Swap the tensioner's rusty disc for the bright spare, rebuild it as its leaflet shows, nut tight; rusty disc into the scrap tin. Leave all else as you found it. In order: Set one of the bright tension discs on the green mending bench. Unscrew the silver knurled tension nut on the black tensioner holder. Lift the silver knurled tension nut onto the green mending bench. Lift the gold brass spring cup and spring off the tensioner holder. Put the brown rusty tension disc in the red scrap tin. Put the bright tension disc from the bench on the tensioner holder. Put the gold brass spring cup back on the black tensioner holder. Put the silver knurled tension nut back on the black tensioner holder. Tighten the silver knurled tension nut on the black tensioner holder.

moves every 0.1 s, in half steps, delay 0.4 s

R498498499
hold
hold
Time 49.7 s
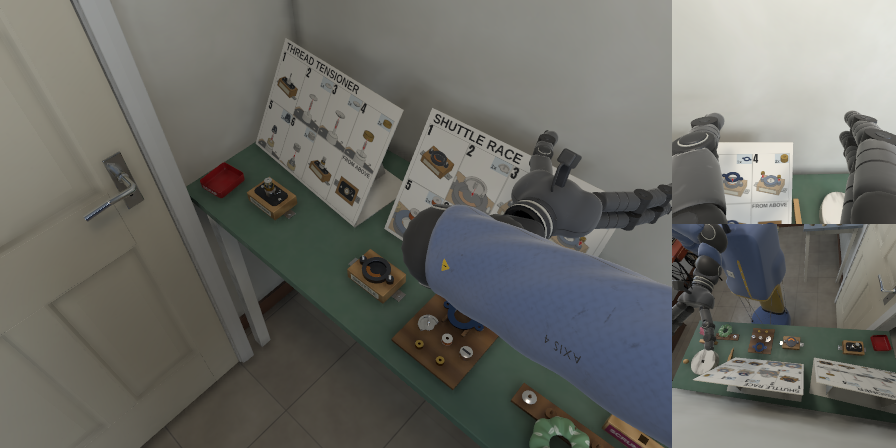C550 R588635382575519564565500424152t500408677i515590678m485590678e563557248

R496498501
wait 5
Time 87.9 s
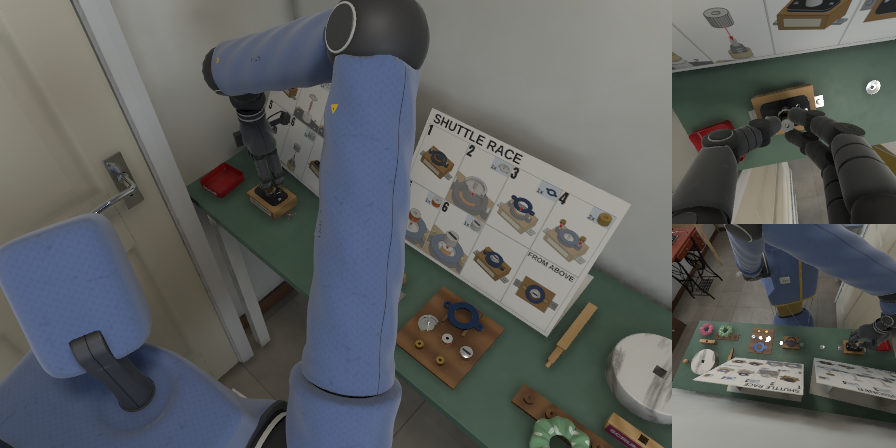C550 R446714470500600500556499417005t500485676i515514677m485512678e505579385

R499500496500392500500
R499500496500392500500
R501500496500398500500
R501498496500406500500e487496496
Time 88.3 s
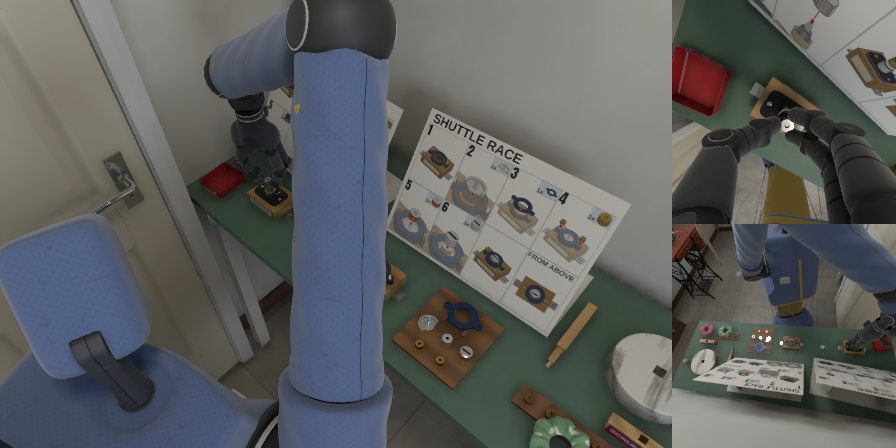C550 R445714470501600500599499485005t500485676i515514678m485512678e495573379

R501498498500414500500e503502503
R503500499499418502500e499502502
R501498498500416500500e496502501
R500498500500424500500e501504504
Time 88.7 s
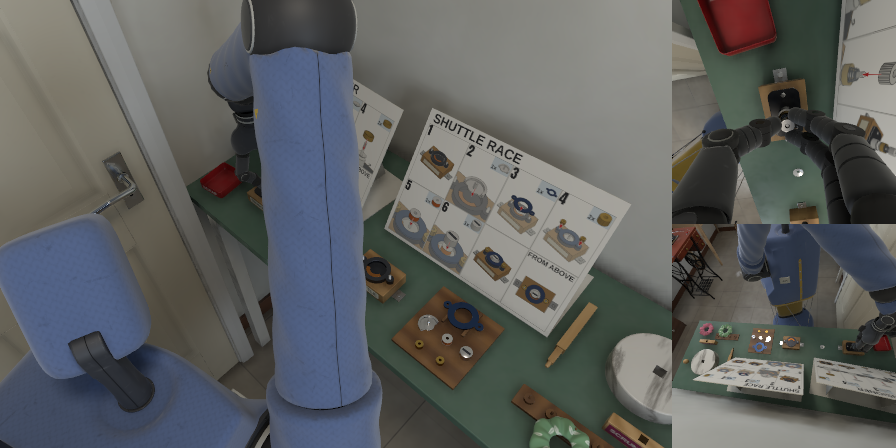C550 R446714469501600500579499561005t500486676i515514677m485512678e484568374

R500500500500456500500
hold
hold
Rt500506497
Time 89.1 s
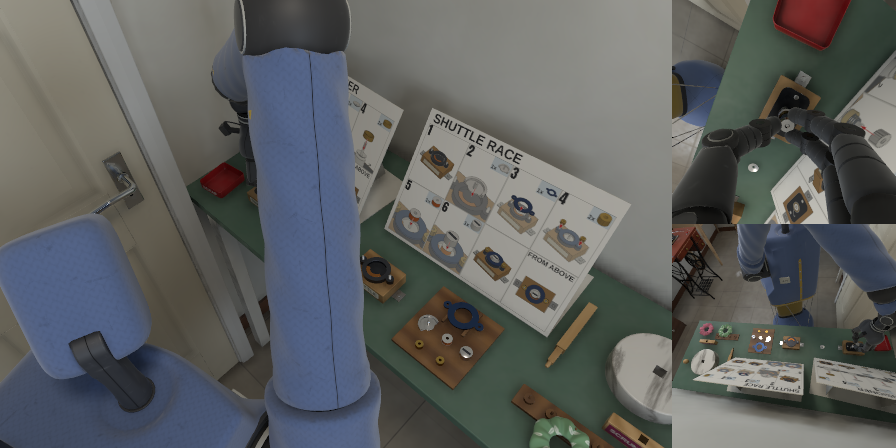C550 R446714468500600500526500597005t500486676i515514677m485512678e484567373

R498498499t500503499i500498500m500498500
R498498499500506500500t500499500i500501500m500501500
R498498499500510500500t500498500i500502500m500502500
R498498499500514500500t500497500i500503500m500503500
R496498499500524500500t500496500i500504500m500504500
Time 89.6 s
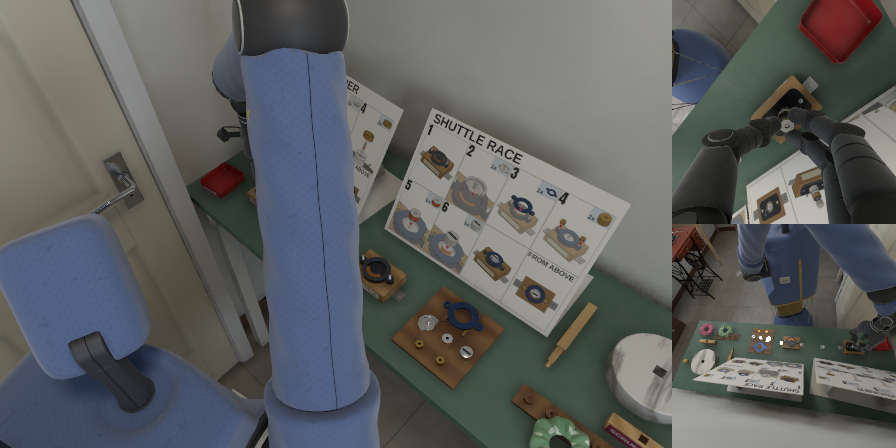C550 R446714468500600500507500600005t500485676i515514677m485512678e483567373

R496498499500538500500t500495500i500506500m500507500
R496498499501566498500t500496500i500504500m500506500
R496498501500594500500t500497500
R496498501500606500500
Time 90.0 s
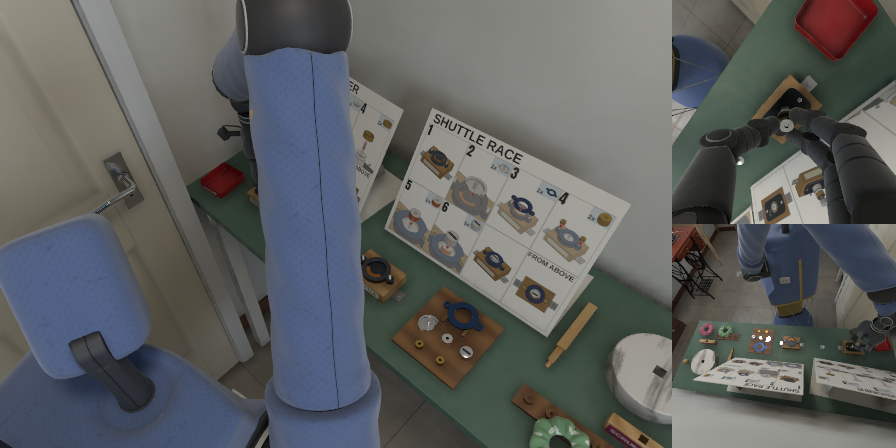C550 R446714469500600500513500599010t500483676i515516678m485514678e485567373

R496498501500608500500
R496498501500608500500
R497498501500606500500
R497498501500608500500
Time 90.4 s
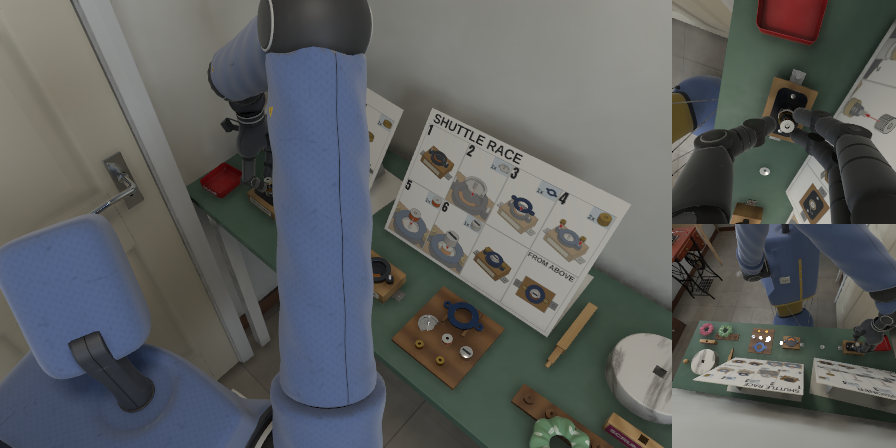C550 R446714469500600500558500581020t500478676i515521678m485521678e491570376

R497498501501606498500
R499498502501604498500e531532527
R497500501500604500500
R497500501500604500500
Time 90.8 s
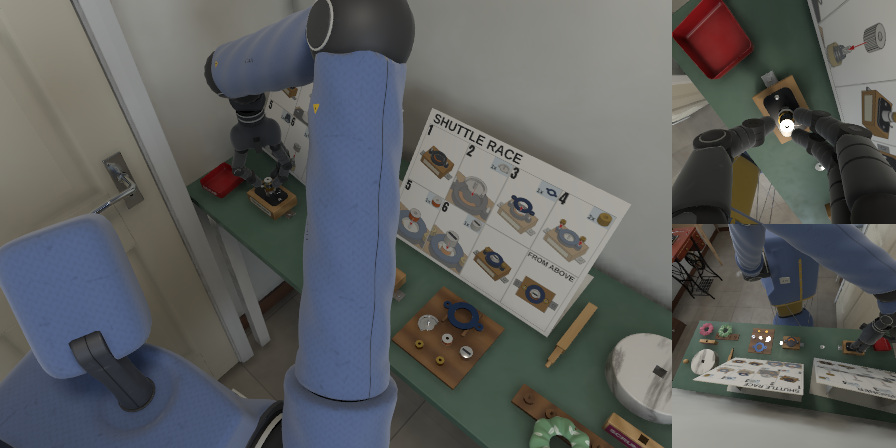C550 R445714469500600500599500512021t500477676i515521678m485521678e503576382

R501498503500602500500e529536526
R500498500500604500500
R501498498501604498500
R502498501501602498500e522536522
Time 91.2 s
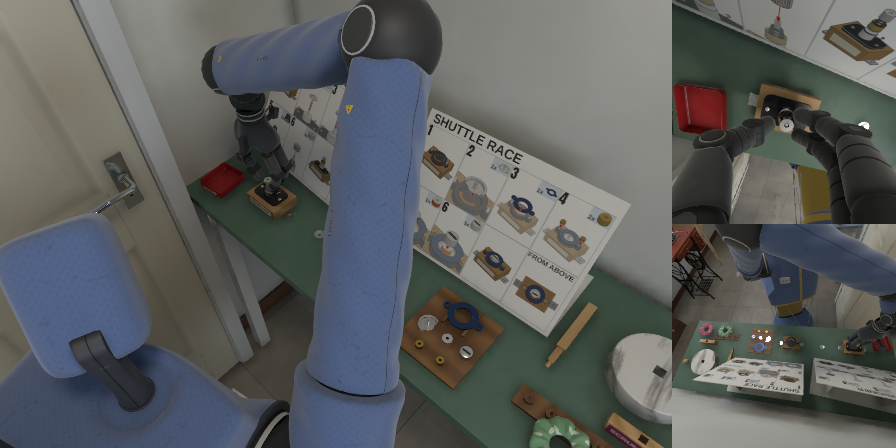C550 R445714470500600500578500437021t500477676i515521678m485521678e512583388

R502498501500602500500
R501500498500602500500
R501500496500600500500e519534521
R499498496500598500500
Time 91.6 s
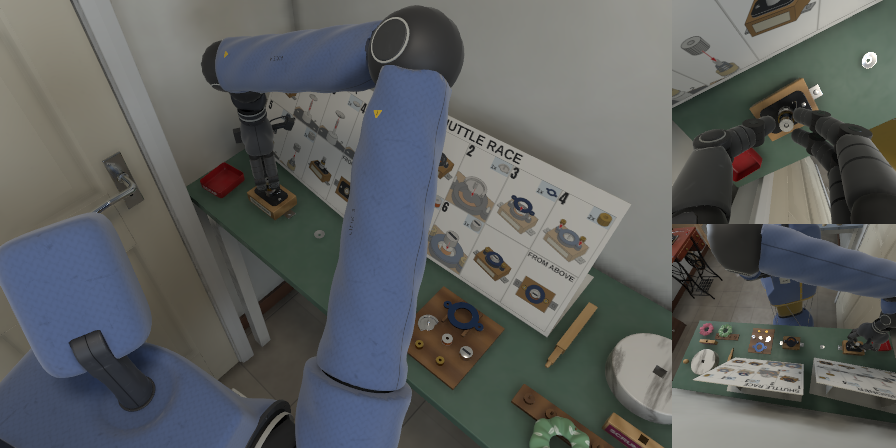C550 R446714470500600500510500401021t500477676i515521678m485521678e519591392

R499498496500598500500
R499500497500598500500e515536519
R499500497500596500500
R497498495500598500500
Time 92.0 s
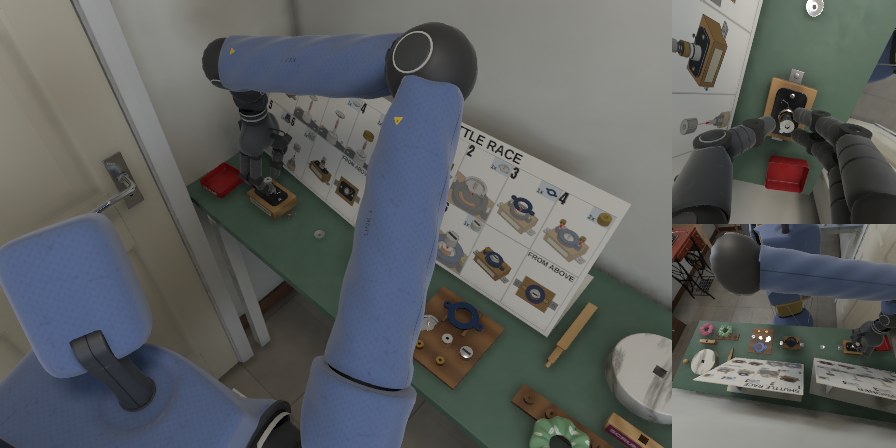C550 R447714470500600500438500422021t500477676i515521678m485521678e525599396

R497498495500598500500e510532516
R497498497500596500500
R497498495500594500500
R497498497500590500500e506524513
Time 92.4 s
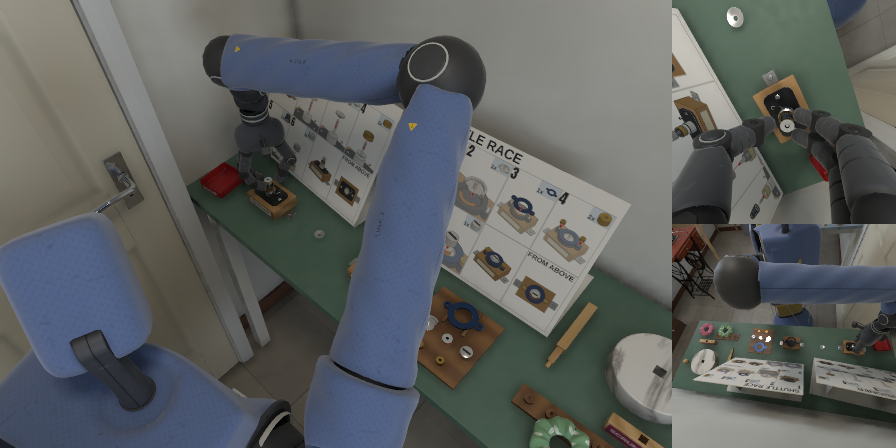C550 R447714470500600501401500485021t500477676i515521678m485521678e530606400

R496498499500586500500e494494500
R493498496500586500500e492490498
R493498496500586500500e501510504
R496498499500590500500e507526511
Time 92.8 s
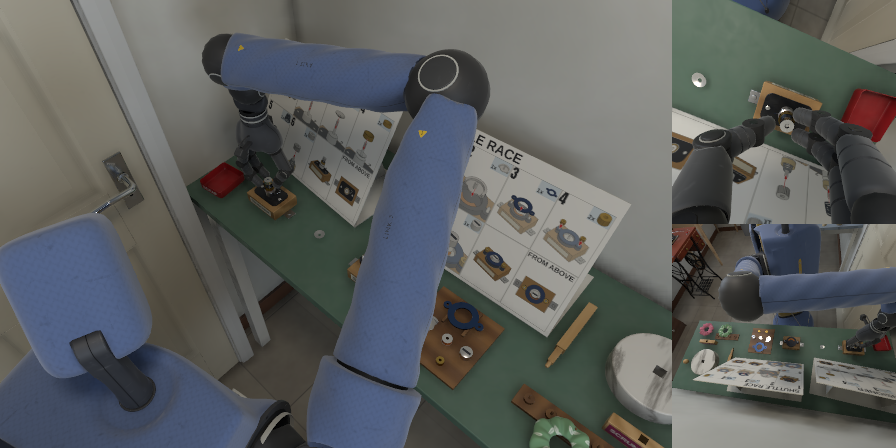C550 R447714469500600501416500555021t500477676i515521678m485521678e533612402

R497498501500590500500
R496498499500572500500
R495498496500536500500
hold
